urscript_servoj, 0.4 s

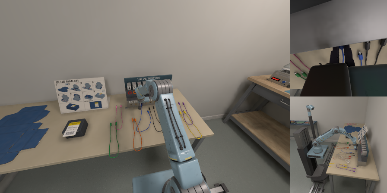R joints -4 51 8 79 -26 42 9, 712 95 45, 26 0 -97, -1 -100 0, 11. Torso joints 470. Base. Camera 24 170 671, 78 -14 -61, -17 -99 0
servoj([-0.0741, 0.8876, 0.1448, 1.3871, -0.4525, 0.7337, 0.1622])
rq_move(215)
set_torso([0.470])
set_base([0.000, 0.000, 0.0000])

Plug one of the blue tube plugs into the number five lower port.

servoj([-0.0714, 0.9434, 0.1500, 1.2696, -0.4625, 0.7979, 0.1150])
rq_move(255)
